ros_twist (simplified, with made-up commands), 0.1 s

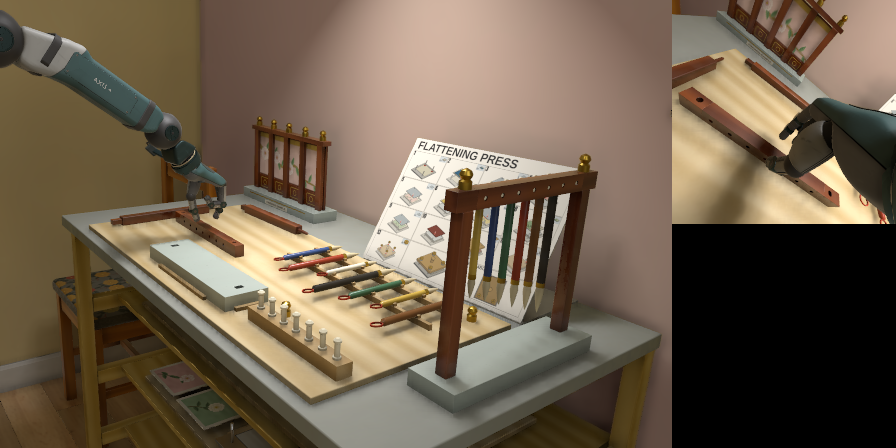R 308 707 67, -9 5 -99, 48 88 0, 20, tips 15 23 124, 16 71 125, 6 44 75. Base. Camera 1151 -453 462, -39 88 -28, 91 42 5

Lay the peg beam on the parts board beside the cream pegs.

twist: {linear: {x: 0.001, y: 0.002, z: -0.073}, angular: {x: 0.00, y: 0.00, z: 0.00}}
gripper: {position: 0.020}
thumb: {thumb_x: 0.000, thumb_y: 0.000, thumb_z: 0.000}
index: {index_x: 0.000, index_y: 0.000, index_z: 0.000}
middle: {middle_x: 0.000, middle_y: 0.000, middle_z: 0.000}
cmd_vel: {linear: {x: 0.000, y: 0.000}, angular: {z: 0.00}}
